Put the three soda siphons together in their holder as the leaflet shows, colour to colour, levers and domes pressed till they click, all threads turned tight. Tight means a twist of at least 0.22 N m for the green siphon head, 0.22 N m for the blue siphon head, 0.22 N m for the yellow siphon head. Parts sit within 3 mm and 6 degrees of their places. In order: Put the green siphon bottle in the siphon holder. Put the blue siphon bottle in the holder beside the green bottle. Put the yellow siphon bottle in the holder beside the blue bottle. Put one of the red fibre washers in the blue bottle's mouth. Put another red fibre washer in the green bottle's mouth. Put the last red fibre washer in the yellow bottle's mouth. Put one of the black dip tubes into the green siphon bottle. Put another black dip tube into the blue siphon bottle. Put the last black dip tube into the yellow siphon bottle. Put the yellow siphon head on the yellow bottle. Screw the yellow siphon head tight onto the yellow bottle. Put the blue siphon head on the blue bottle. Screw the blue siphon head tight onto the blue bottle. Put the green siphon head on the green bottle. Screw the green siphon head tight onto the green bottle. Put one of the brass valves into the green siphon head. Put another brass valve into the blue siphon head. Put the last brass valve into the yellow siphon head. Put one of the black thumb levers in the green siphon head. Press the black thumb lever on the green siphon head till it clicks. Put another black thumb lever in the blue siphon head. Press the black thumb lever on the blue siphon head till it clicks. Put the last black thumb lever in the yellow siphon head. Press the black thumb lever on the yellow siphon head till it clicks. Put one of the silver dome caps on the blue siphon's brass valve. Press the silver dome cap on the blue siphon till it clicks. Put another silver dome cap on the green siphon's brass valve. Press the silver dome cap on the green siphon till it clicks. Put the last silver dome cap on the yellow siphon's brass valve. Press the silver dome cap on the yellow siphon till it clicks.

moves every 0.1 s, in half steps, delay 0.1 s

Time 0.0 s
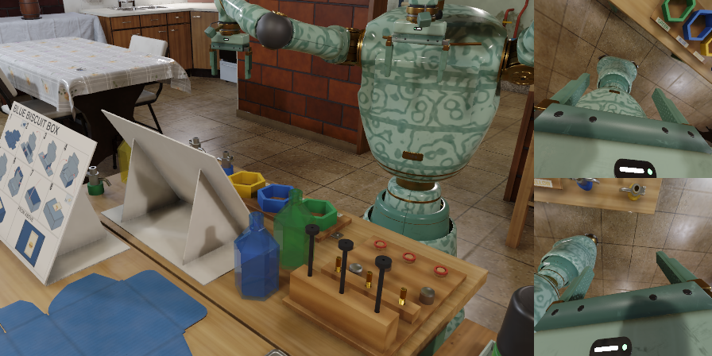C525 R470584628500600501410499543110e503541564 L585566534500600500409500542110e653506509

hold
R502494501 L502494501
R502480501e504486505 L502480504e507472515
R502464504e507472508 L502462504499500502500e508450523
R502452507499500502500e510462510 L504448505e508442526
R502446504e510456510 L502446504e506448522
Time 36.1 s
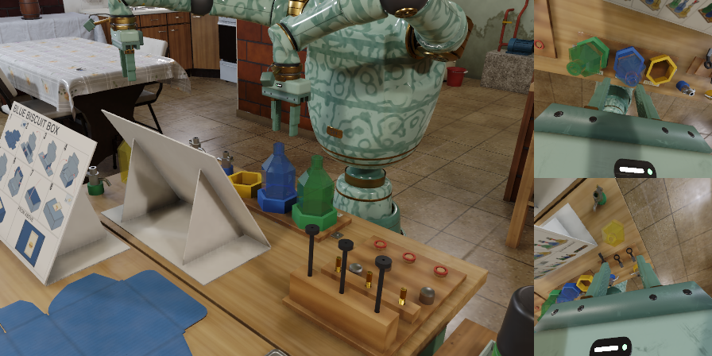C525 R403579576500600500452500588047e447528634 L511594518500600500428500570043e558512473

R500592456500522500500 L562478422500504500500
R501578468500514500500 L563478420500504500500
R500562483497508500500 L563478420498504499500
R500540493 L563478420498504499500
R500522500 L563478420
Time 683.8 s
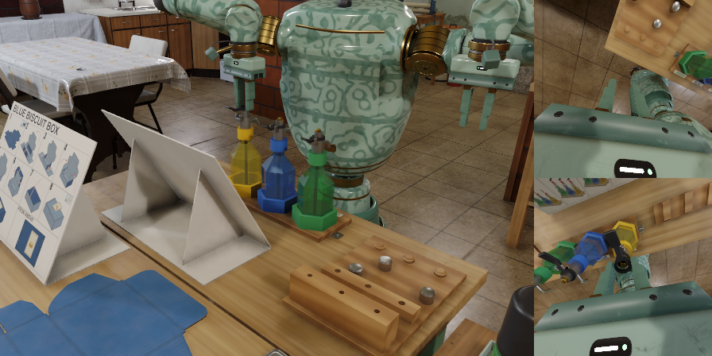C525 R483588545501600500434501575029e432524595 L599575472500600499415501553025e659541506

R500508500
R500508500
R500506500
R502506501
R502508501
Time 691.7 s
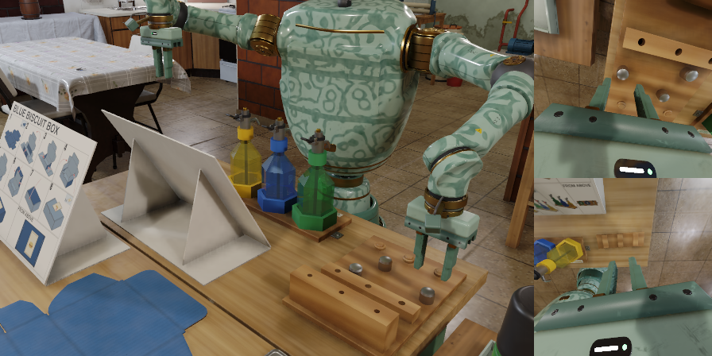C525 R427575577500600499416501554022e426541647 L574631431501600501427500569042e620554482

R492498504 L498506499
L500502500
hold
hold
hold
L498512499
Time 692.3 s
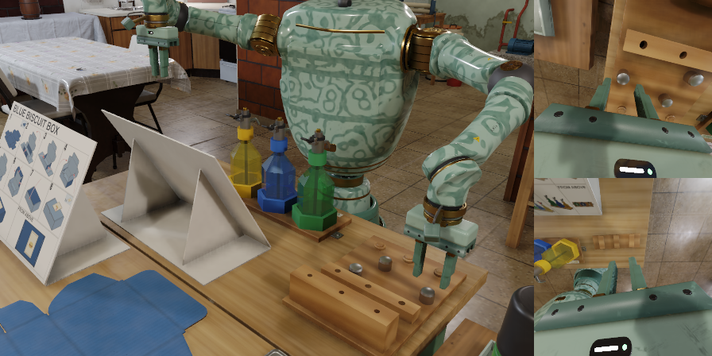C525 R424575579499600500415500553022e426542648 L574635430500600500428500569042e619556482

L498526499
L498532499
L500530497
L501524498
L502516501
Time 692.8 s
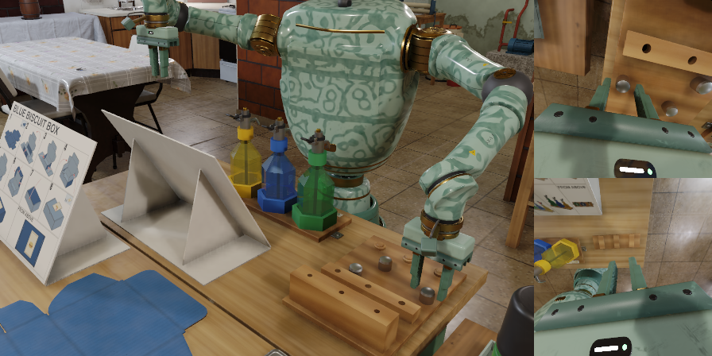C525 R424575579499600500415500553022e426542648 L574642430500600500428500569042e617559482

hold
L500502500
hold
L500500500500502500460
L500498500500502500460
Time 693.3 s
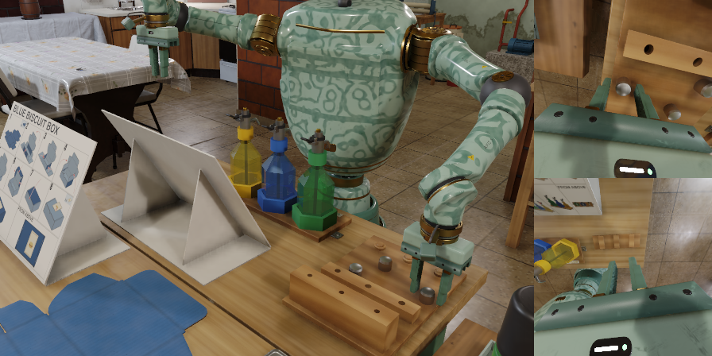C525 R424575579499600500415500553022e426542648 L574644430500600500428500569041e616561482

L502498501500500500473
hold
hold
hold
L499478502
L496456505
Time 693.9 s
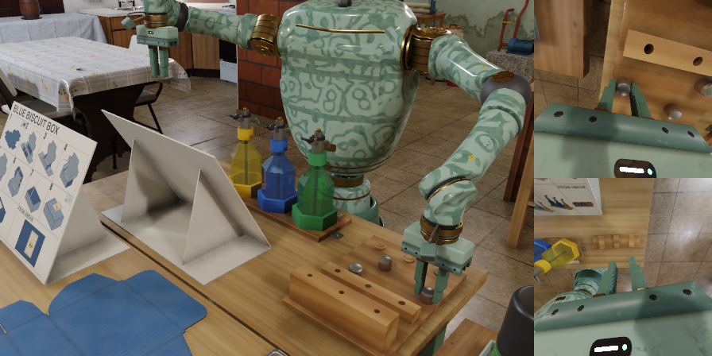C525 R424575579499600500415500553022e426542648 L574644430500600500428500569025e617561482

L489436519
L478428533
L464430553e518454503
L453436567e512454504
L449440574
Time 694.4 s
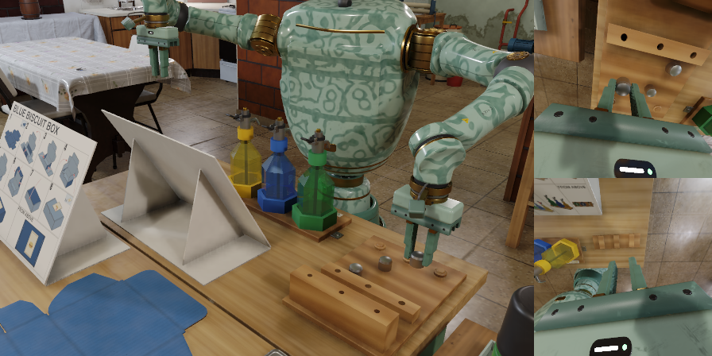C525 R424575579499600500415500553022e426542648 L568627438500600499428500569025e622552483

L450442575
L449442577
L449442574
L449440574
L449440574
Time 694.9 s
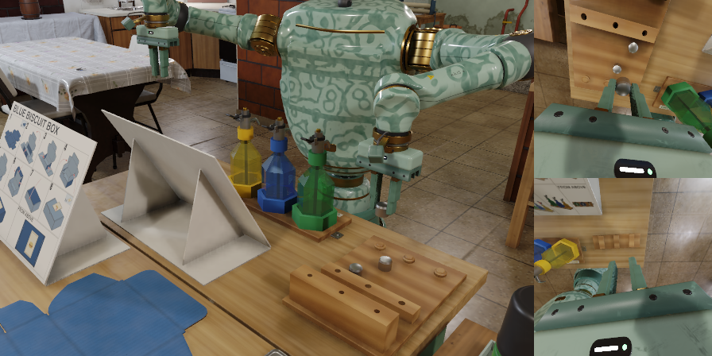C525 R424575579499600500415499553022e426542648 L554611458500600499428500569025e621542483

L449442574
L447442575
L447440575e460450508
L449440574e455446511
L450442572
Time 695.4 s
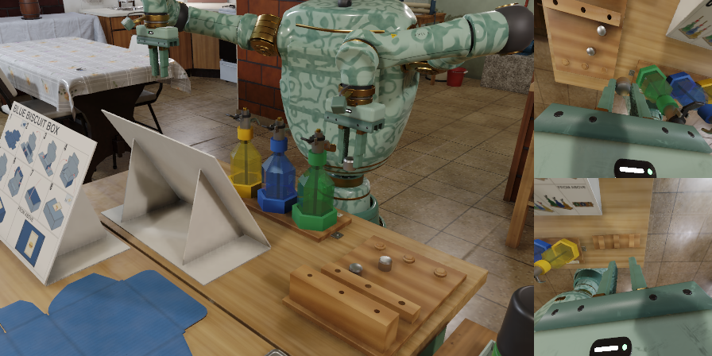C525 R424575579499600500415499553022e426542648 L540595477500600499428500569025e613530484

L449444574
L447448575
L447456580
L444466583
L440474585
